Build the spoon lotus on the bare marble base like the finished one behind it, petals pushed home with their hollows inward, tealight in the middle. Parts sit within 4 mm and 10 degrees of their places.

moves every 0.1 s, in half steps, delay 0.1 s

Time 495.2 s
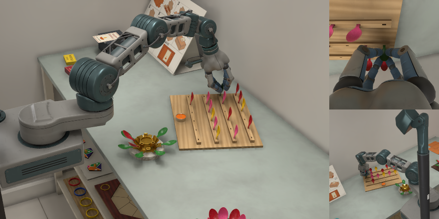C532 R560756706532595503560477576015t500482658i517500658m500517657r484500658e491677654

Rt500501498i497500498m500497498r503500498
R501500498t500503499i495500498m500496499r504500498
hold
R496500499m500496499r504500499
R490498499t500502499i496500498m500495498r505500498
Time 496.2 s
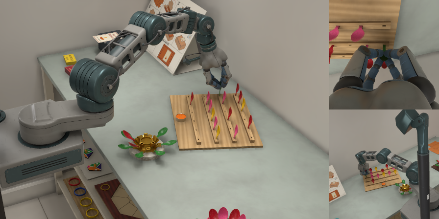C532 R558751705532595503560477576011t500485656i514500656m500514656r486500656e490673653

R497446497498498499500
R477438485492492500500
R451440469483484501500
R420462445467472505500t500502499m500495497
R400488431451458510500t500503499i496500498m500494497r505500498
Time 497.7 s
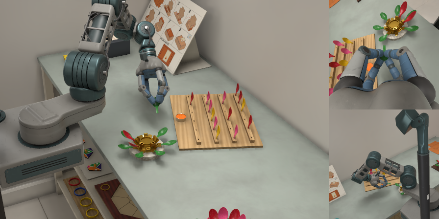C532 R492748657518560422438569538009t500485656i513500656m500514656r487500656e456661674

R448564437469484535500
R479560458484492520500
R496538478493498510500
R500514492
R500502500i497501498m499494497r504501498
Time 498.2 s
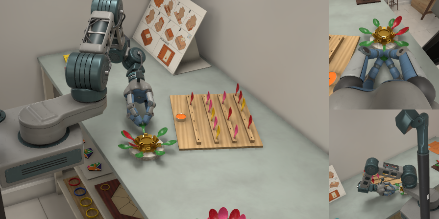C532 R486759647515549414424561522009t500485656i513500656m500514656r487500656e456670677

Rt500501500i498501499m499496498r503501499
Ri498501499m499496498r503501499
R501500498504498499500t500501499i498501499m499496498
R503498497512498501500t500502499i498501499m499496498r504501498
R504498495514498502500
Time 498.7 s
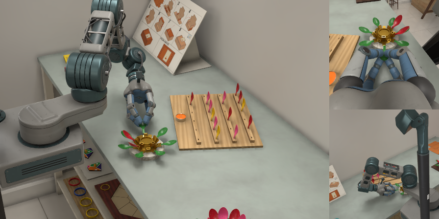C532 R486760647516553416424560523010t500485656i514500656m500514656r486500657e456667675

R502500492510500501500i497501499m499495497r504501498
R500502494t500502499i497501499m499494497r504501498
R500502494i497501499m499494497r504501498
R502502494i497501499m499495498r504501498
R502504494i497501498m499495497r504501498
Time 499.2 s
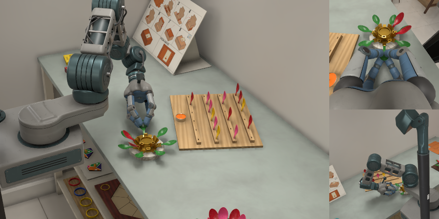C532 R486760645516556419423559526010t500485656i513500657m500514656r487500656e458664672

R502504494
R502504492
hold
R499500496
hold
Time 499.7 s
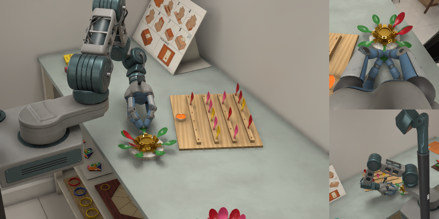C532 R486761644516556419424559526010t500485656i513500656m500514656r487500656e458664671

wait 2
R501502496t500504498i493501497m499491496r508501496
R502504492t500507497i490501496m499488494r512501494
R501504490t500507496i489501495m499486493r513501493
R501504490t500508496i488501494m499485492r514501492
R503504490i488501493m499484491r515501492
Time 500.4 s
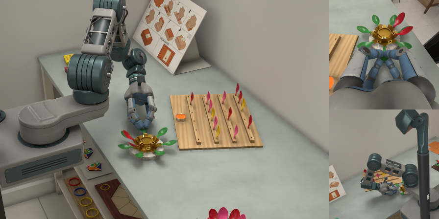C532 R486761643516556419423559526007t500487655i512500656m500513656r488500656e459664671

R503504490i488501493m499484491r515501492
Ri486500492m500485492
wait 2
Rt500506497i488500493m500487493r512500493
R502502499t500501499i496500497m500495497r505500497
Rt500496502i505500501m500503501r496500501
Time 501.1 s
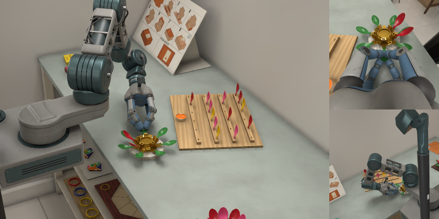C532 R487762642516556419423559526007t500487655i512500656m500513656r488500656e459664671

R500500500t500494502i508500502m500506502r493500502
Rt500494502i508500502m500507502r493500502
R500498500t500495501i507500502m500506501r494500501
R500496506t500499500i502500500m500502500r498500500
R499492512
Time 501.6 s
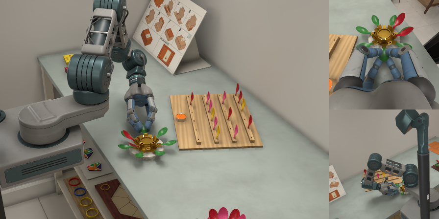C532 R487762642515556419423559526022t500480657i520500658m500520658r480500658e459663671

R496486522t500501500i499500500
R497476532501500498500t500497500i504500500m500503500r496500500
R505456545507506492500t500496500i504500500
R520440554518514482500r497500500
R544444561536530465500
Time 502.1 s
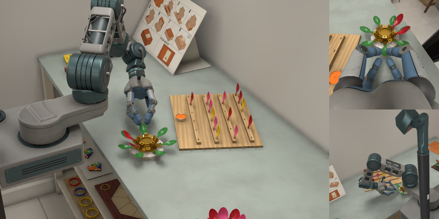C532 R487754650515559421427561531026t500477657i523500657m500522657r477500657e457659670

R567454564550546450500
R578466561557556448500
R573472555560562451500e540460420
R570478552561568457500
R568480552561570464500
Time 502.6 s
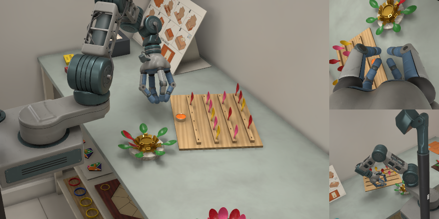C532 R504745667515584448479554581028t500476657i524500657m500523657r477500657e466649653

R571484555561574470500
R573486555561576476500
R580490559561576485500
R582498560557572492500
R564520546542552498500
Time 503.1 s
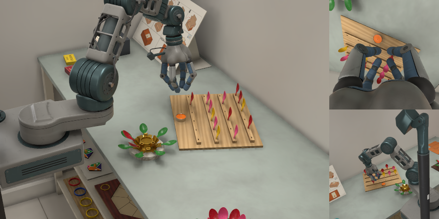C532 R523742683513598488547505588028t500476657i524500657m500523657r477500657e477646640

R538538526525528501500
R516530511512512501500
R503514503
hold
hold
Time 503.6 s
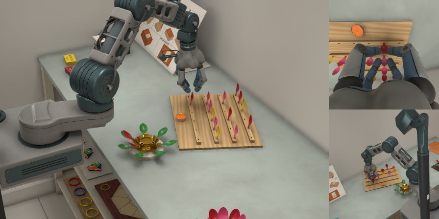C532 R530747688512599501564492576028t500476657i524500657m500523657r477500657e481648639

hold
hold
R502514501498498499500
R504528501
R503534503498500499500
R504532501t500505500i495500500m500495500r505500500
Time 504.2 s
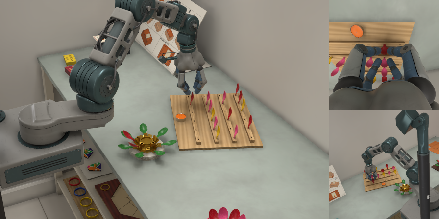C532 R530751688512599500563492577028t500476657i524500657m500523657r477500657e483650641

R502524499
R502518499t500505500m500495500r505500500
R500510500t500505500i495500500m500495500r505500500
Rt500502499i497500499m500497499r503500499
Rt500505498i492500497m500492497r508500497
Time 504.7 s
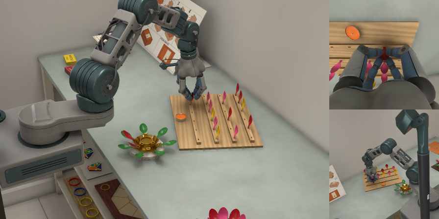C532 R531756688512599500564492577015t500483657i518500657m500517658r483500658e484652642

R500500500t500501499i498500499m500498499r502500499
Rt500504499i495500498m500494498r506500498
Rt500504499i494500498m500493497r507500497
R498500499
R496498499
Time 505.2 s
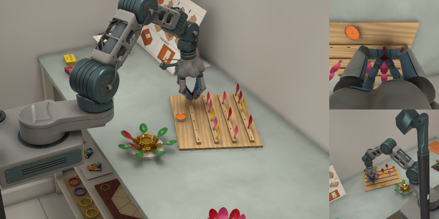C532 R531756688512599500564492577009t500486656i514500656m500514656r486500656e484652642

R496492499
R498484499
R498474499i496500498
R498464499
R498454499
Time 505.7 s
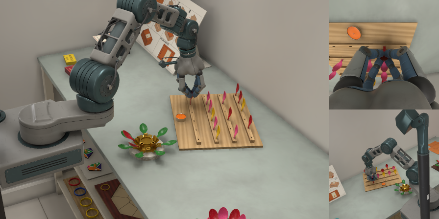C532 R530752688512599500564492577009t500486656i513500656m500514656r486500656e482650641

R499444496
R495438474501504504500
R490440443503508509500
R483460403509516517500
R477486374513522527500
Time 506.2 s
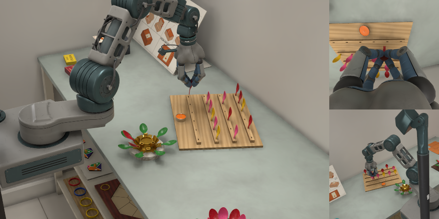C532 R529737681508600502567493574009t500486656i513500656m500514656r486500656e479641628

R473504359514526536500
R473512359513530539500
R473514360512532543500e535502396
R473518360511532547500
R473520359509532547500
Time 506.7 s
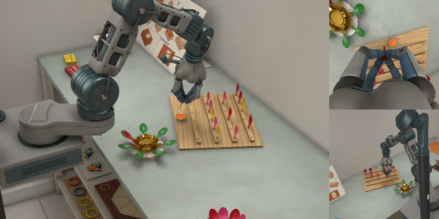C532 R521739646479597514583510555009t500486656i513500656m500514656r486500656e486639601

R471524360508530544500
R467530365505526541500
R466536375504520537500
R468544418501512523500
R472548462500506513500
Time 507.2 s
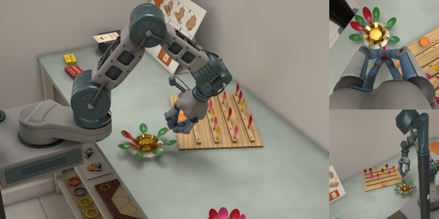C532 R513746612452583527585537536009t500486656i513500656m500514656r486500656e496645580

R481532492498502506500
R494512498
hold
R500500500
hold
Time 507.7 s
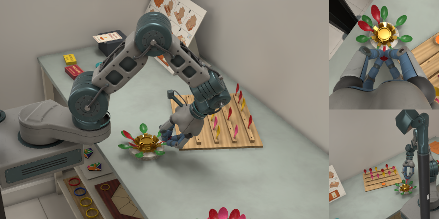C532 R510751609449582528584541535009t500486656i513500656m500514656r486500656e497647580

R497502503499500498500
R492504506497498497500
R490504505495496496500
R493506504497498497500t500503498i497501498m499494497r506501497
R497506503i497501498m499494497r506501497
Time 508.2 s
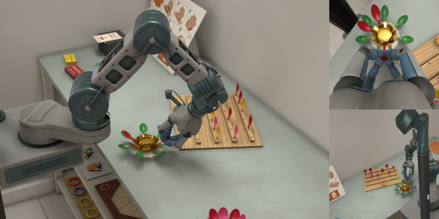C532 R508752610451583525585540535009t500486656i513500656m500514656r486500656e496645582

R498506501i497501498m499494497r506501497
R498506501i497501498m499494497r506501497
R495506503i497501498m499494497r506501497
Ri497501499m499494497r506501497
Rt500502499i497501499m499494497r506501497
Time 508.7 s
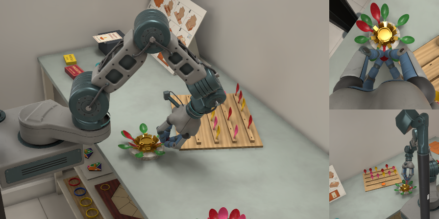C532 R508754611451584525585539535008t500487656i513500655m500514656r487500656e496645582

Ri497501499m499494497r506501497
Ri497501499m499494497r506501497
R498502501i497501499m499494497r506501497
Rt500504498i495501497m499491495r508501496
Rt500508496i487501493m498484491r515501492
R498502501501500498500t500512493i482501489m498479487r520501487
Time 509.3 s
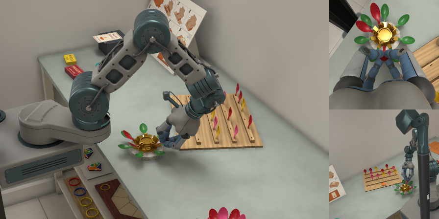C532 R507754611451584525585539535007t500487655i513500655m500513656r487500656e496646582

R497502503i482500489m500480488r520500488
R495504503
R493508504
R490512505t500510495
R489514507
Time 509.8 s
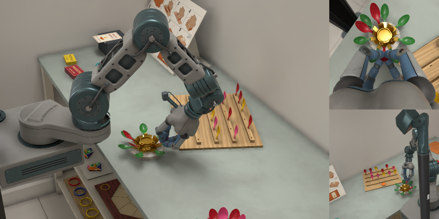C532 R507754611452584525585538535005t500489654i511500655m500512656r488500655e496645582

R489514507
R490512505
hold
hold
R500500500500500500500
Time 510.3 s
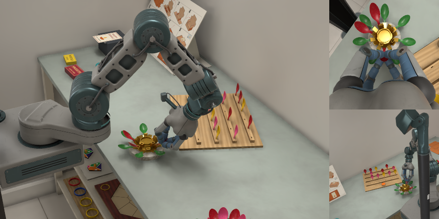C532 R506755611452584525585539535005t500489655i511500655m500512655r488500655e496645582

hold
hold
hold
R500500500
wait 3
Ri484500490r518500489
R499502502t500505498i492500496m500491495r509500495
R497506503t500499500i501500500m500501500r499500500
R495508503t500497500i503500500m500502500r498500500
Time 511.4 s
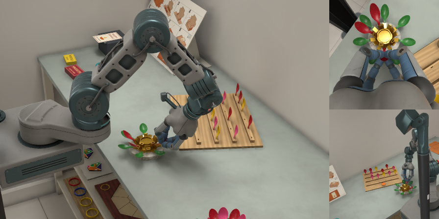C532 R506755611452584525585539535005t500489655i511500655m500513656r487500656e496645582

Rm500502500r498500500
hold
hold
Rr501500499
Rm500499499
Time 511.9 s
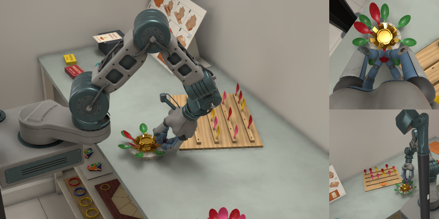C532 R506756612452584525585539535011t500486655i514500654m500516656r484500656e496646582

R500498500
hold
R502496499m500498499r502500499
R507492498
R512482495
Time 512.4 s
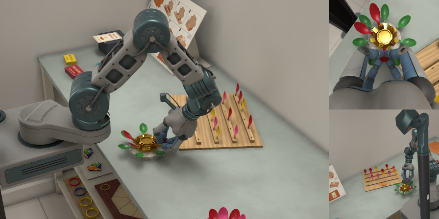C532 R506755612452584525585539535011t500486655i514500655m500516656r484500656e496645582

R517472492t500499500i501500500m500500499r500500499
R526456495499498498500t500493502i507500502m500505501r495500501
R538438507500496494500m500507502r493500502
R555440533500490485500t500494502i507500502m500507502r493500502
R575458564499484475500t500497501
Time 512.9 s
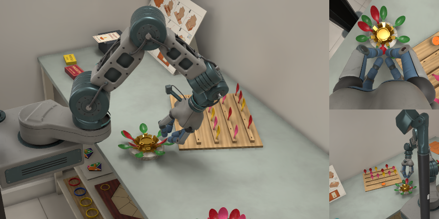C532 R513744612454586524586535536021t500479657i520500656m500520656r480500656e492642583

R586476588497478468500t500498501m500503501r497500501
R590486598497474462500
R590490598495470459500t500499500
R591494596492468456500
R590498598490468457500
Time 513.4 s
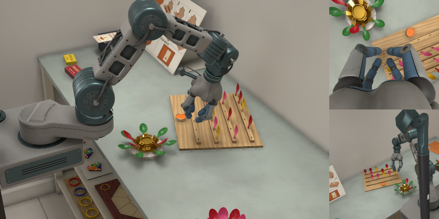C532 R536739634478597514583510555027t500477658i523500657m500523657r477500657e493643601

R590502598487468459500
R589508595486472462500
R587514593487474467500
R570526573491482474500
R545540545494490484500
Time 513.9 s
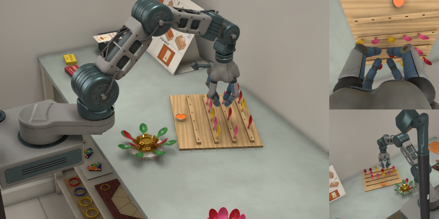C532 R559741658507600503566493575027t500477657i523500657m500523657r477500657e497653622

R522536517497496491500
R510520503
R502506501
hold
hold
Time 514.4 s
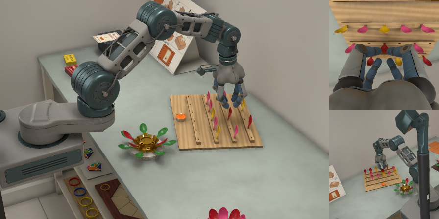C532 R563747662512599501564491577027t500477657i523500657m500523657r477500657e498656626

R502514501
R504530501
R504536501
R504534499t500505500i496500500m500495500r505500500
R502524499
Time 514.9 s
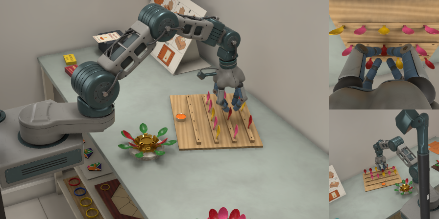C532 R564752662512599501564492577027t500477657i523500657m500523657r477500657e500659627

R502518501t500505500m500495500r505500500
R500510500t500504500i496500500m500495500r505500500
R500504500t500501500i498500500m500499500r501500500
Rt500503499i496500499m500495498r505500498
Rt500501500i498500500m500499500r501500500
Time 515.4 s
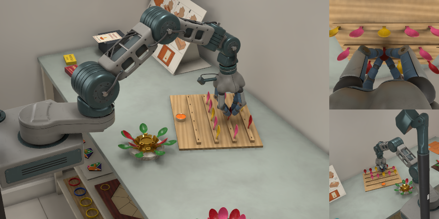C532 R564756662512599501564491577013t500484657i517500657m500516657r484500657e501660627

Rt500503499i497500499m500495498r504500498
Rt500505498i494500497m500492497r508500497
Rm500492496
R498498499i494500497
R496492499m500494497
R496484499
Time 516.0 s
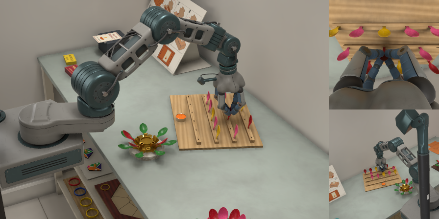C532 R564755662513599501564491577008t500486656i514500656m500513656r486500657e501660627

R498474499r506500497
R498464499
R499454502
R496444499499498502500
R481438488498496506500e483476478
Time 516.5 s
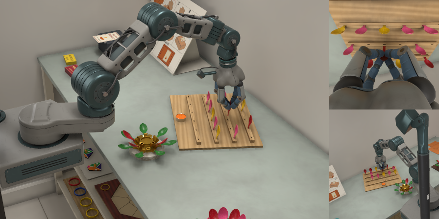C532 R564747662513599501564491577008t500486656i514500656m500513656r486500656e498655626

R460438473497496512500
R431462452491492522500
R406490439487486536500
R395512433486480546500
R394518429485480552500
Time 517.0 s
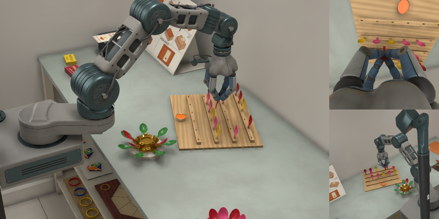C532 R547737652494600495557508582008t500486656i514500656m500513656r486500656e494648618

R394524429486480554500
R395530431488480553500
R397536432492482548500
R404542438494486542500
R426546455495492530500
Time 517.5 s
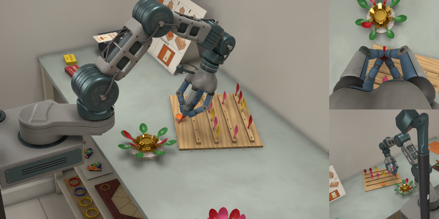C532 R520744633456587480533536587008t500486656i514500656m500513656r486500656e497650614

R452546473497496516500
R476530489498498506500
hold
hold
hold
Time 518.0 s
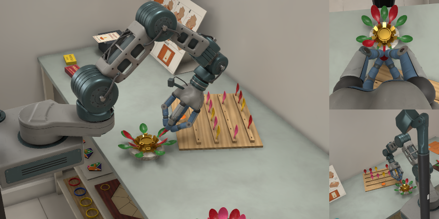C532 R511751628447582477526541587008t500486656i514500656m500513656r486500656e498652614

R496502499501498498500
R492506498501496496500
R490506497
R494506498
R496506499i496500498r507500496
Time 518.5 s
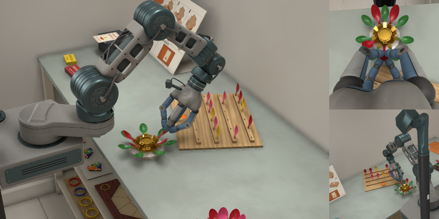C532 R509752628449583477525540588008t500486656i514500656m500513656r486500656e497651613

R498506499
R496506499
R496504499
R496504499
hold
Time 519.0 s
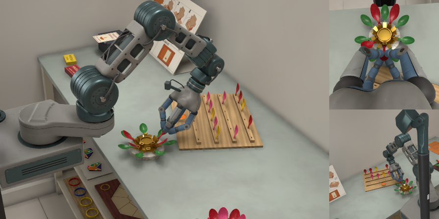C532 R509753628449583477525540588008t500487656i514500656m500513656r487500656e497651613

hold
hold
R499500498502500501500t500507497i490500495m500488494r512500494
R499500498t500512494i482500490m500481489r519500489
R497502497502502499500t500512493i481500489m500479488r521500488
R494504498i482500489m500480487
